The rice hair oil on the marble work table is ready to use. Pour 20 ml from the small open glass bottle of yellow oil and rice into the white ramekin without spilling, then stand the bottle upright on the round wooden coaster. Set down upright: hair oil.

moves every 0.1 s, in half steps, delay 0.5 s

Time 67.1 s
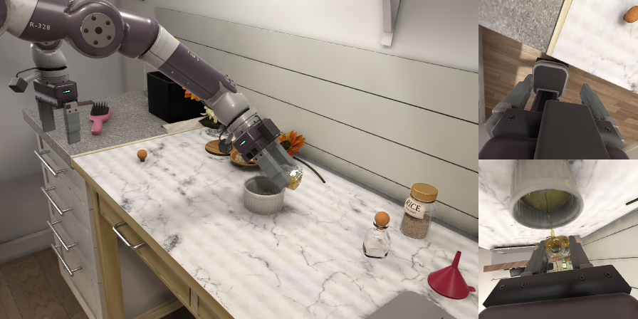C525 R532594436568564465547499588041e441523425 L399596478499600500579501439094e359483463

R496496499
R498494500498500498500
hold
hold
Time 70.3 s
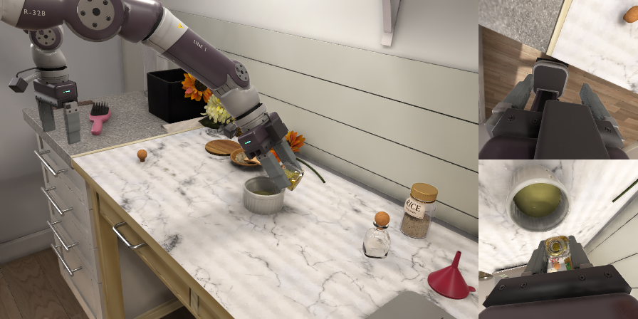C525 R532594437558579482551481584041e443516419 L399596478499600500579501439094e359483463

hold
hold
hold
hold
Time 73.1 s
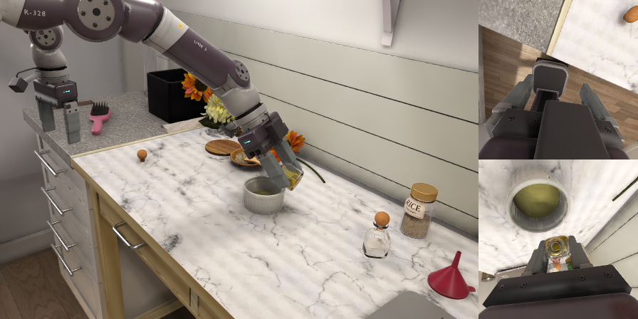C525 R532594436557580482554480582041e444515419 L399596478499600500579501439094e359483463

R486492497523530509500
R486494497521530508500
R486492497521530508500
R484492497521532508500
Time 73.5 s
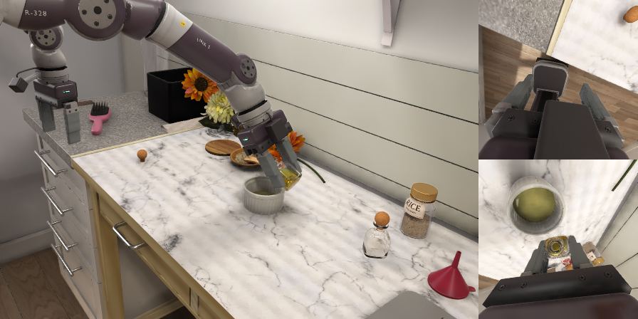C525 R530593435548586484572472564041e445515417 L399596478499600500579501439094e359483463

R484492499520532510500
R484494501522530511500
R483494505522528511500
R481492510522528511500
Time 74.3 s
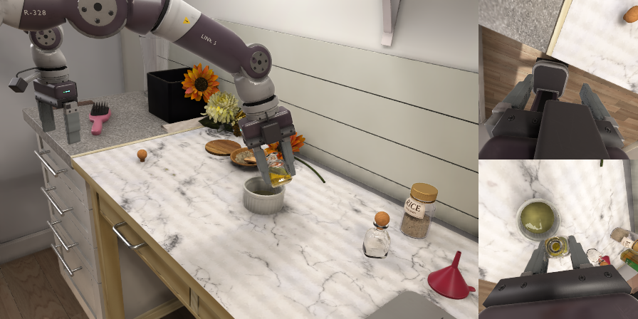C525 R525592435531595495594471518041e447513413 L399596478499600500579501439094e359483463

R464496574530520512500
R461496588533518509500
R459494600536516505500
R457494605536514504500
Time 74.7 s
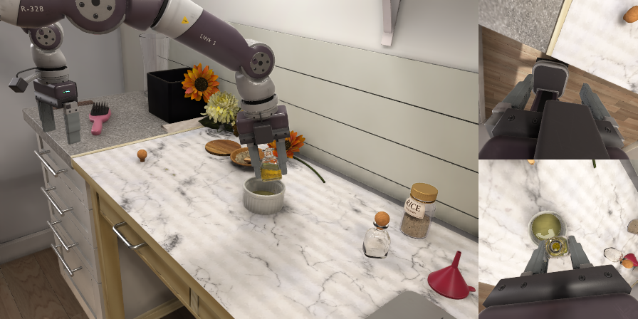C525 R520591440522597509597479490041e447510412 L399596478499600500579501439094e359483463

R458494610533512499500
R458494610529510496500
R461492608522510494500
R461494606515510495500
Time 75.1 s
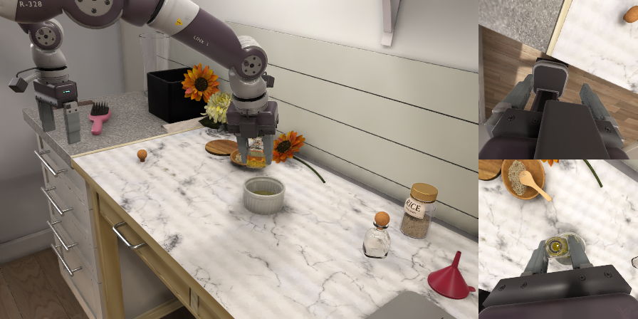C525 R513591457517595528596491472041e444509415 L399596478499600500579501439094e359483463

R461498606509510496500
R461502606505510497500
R465510597502510498500
R469524581502508498500
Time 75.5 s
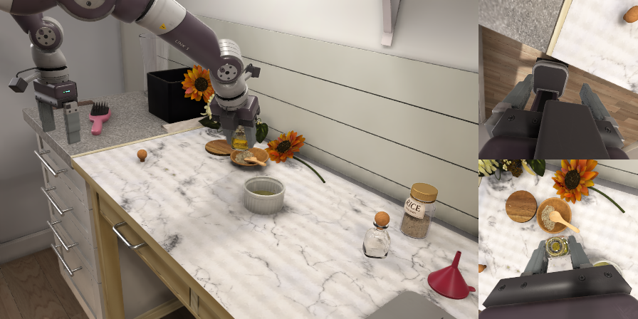C525 R506590477519587546593498464041e441508420 L398596478499600500579501439094e359483463

R478536555502506498500
R488540530
R494532511500500498500
R496522501
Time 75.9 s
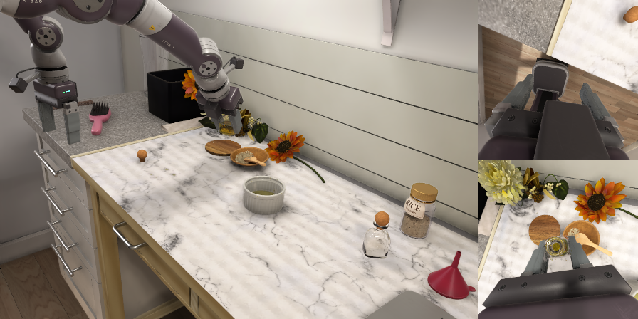C525 R497591503525583550589500455041e434514435 L398596478499600500579501439094e359483463

hold
R496500499
hold
hold
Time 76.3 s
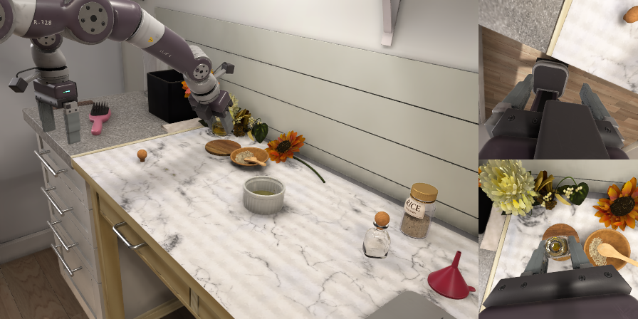C525 R493599513527583549588500452041e432523440 L398596478499600500579501439094e359483463

hold
hold
hold
hold
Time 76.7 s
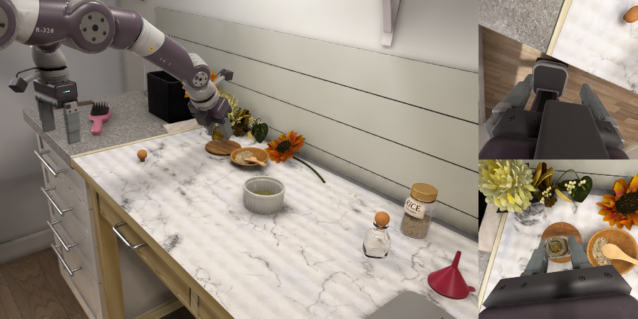C525 R493601513527582550588500452041e432525440 L398596478499600500579501439094e359483463

hold
R498500500
R498506500
R496514499
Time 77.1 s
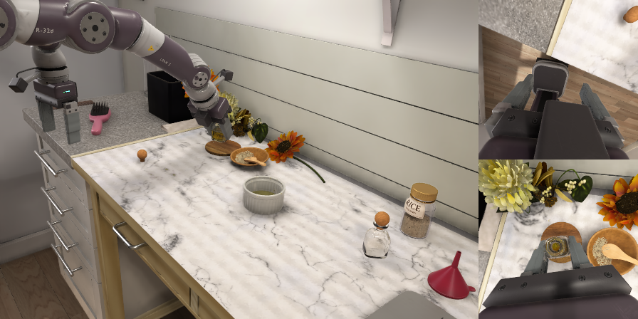C525 R493601513527582549588500452041e432525440 L399596478499600500579501439094e359483463

R496518497
R496516497
R496510499
R498504500
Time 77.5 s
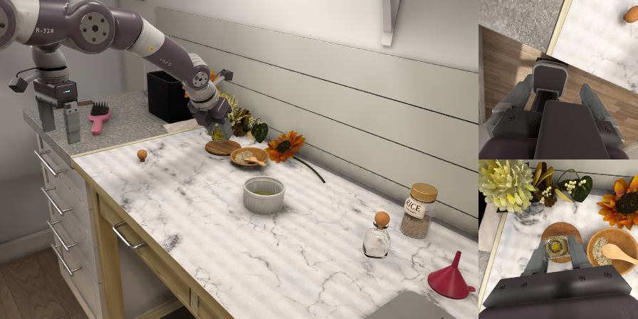C525 R493602513527582549588500452041e432526440 L398596478499600500579501439094e359483463

R498504500
R496504497
R496502499500500498526
hold
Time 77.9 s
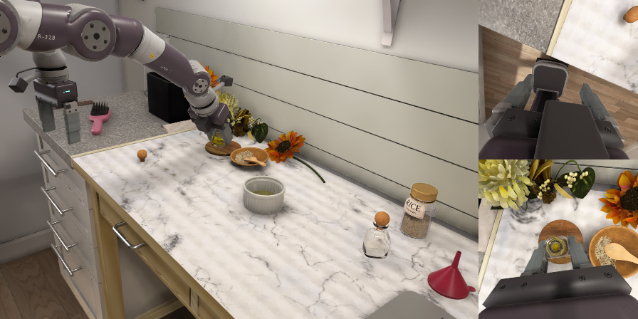C525 R493606513527583549588500452041e432529440 L399596478499600500579501439094e359483463

hold
R496498497
hold
hold
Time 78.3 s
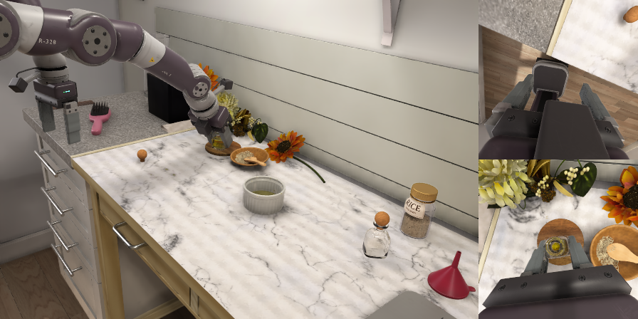C525 R493607513528582550588499452043e432530440 L398596478499600500579501439094e359483463

hold
hold
hold
hold
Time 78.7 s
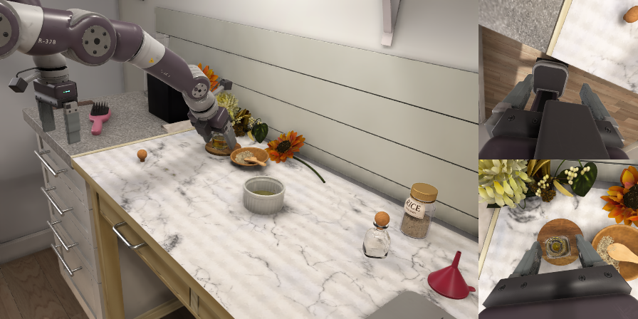C525 R493607513528582550588499452067e432530440 L398596478499600500579501439094e359483463

hold
R495488495
R492478490
R489460483
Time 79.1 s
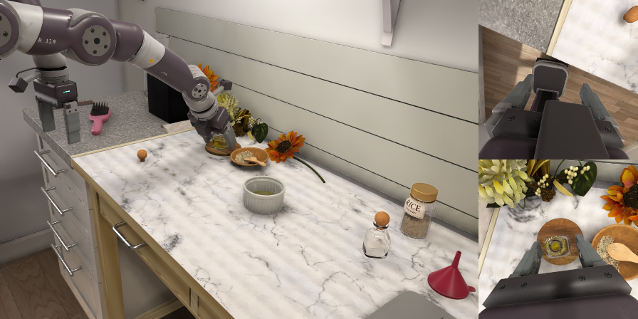C525 R493607513528582550588499452067e432530440 L398596478499600500579501439094e359483463

R483448472
R474436458
R468432448
R468440448
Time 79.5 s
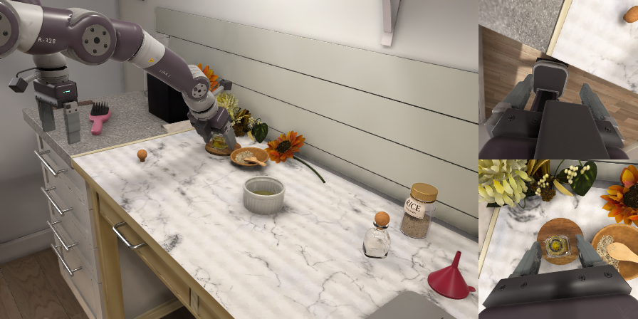C525 R493607513528582550588499452067e432529440 L399596478499600500579501439094e359483463

R473454453
R479470465
R486482479
R492490490
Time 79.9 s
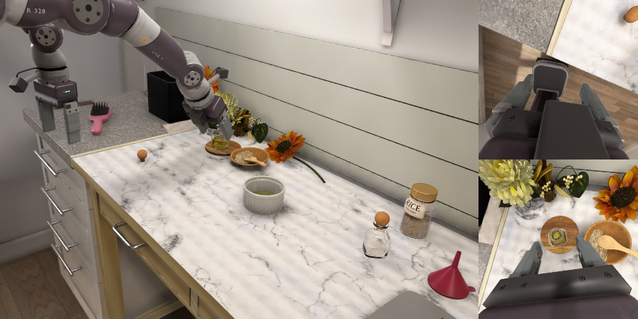C525 R490597507528582550588499452067e431514437 L399596478499600500579501439094e359483463

hold
hold
hold
hold
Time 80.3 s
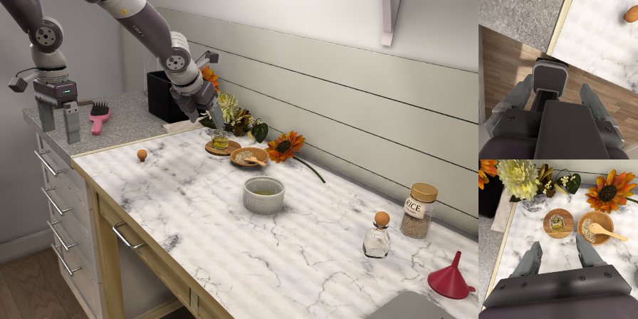C525 R484587497528582550588499452067e426499430 L398596478499600500579501439094e359483463

R498498498500502500500
hold
R496498499
hold
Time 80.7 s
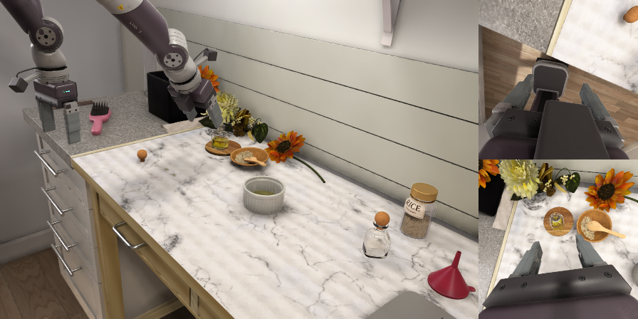C525 R484586497528582550588499452067e426498430 L399596478499600500579501439094e359483463

hold
hold
hold
hold
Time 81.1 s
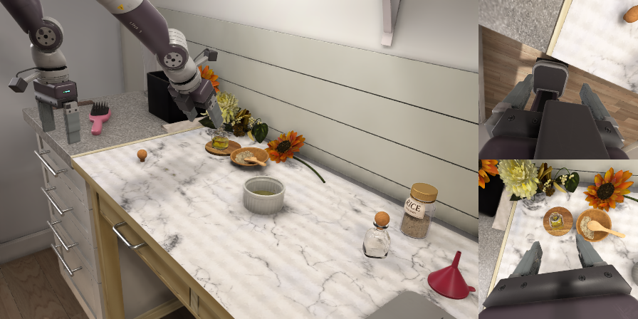C525 R484586496528582550587499451067e426498430 L398596478499600500579501439094e359483463

hold
hold
hold
hold
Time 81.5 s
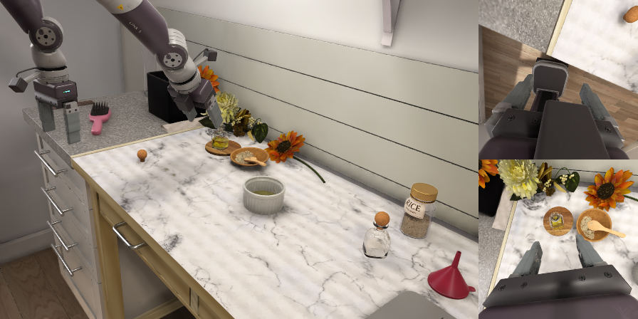C525 R484586496528582549587499451067e426498430 L398596478499600500579501439094e359483463

hold
hold
hold
hold
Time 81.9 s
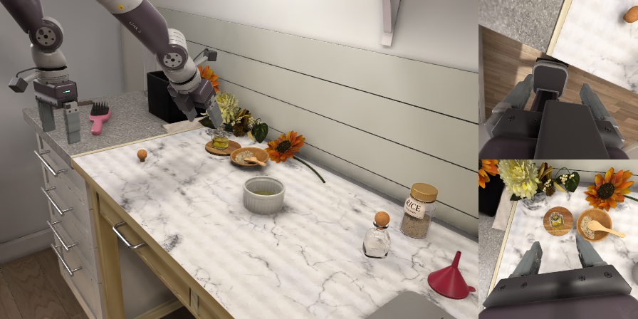C525 R484586497528582549587499451067e426498430 L398596478499600500579501439094e359483463

done
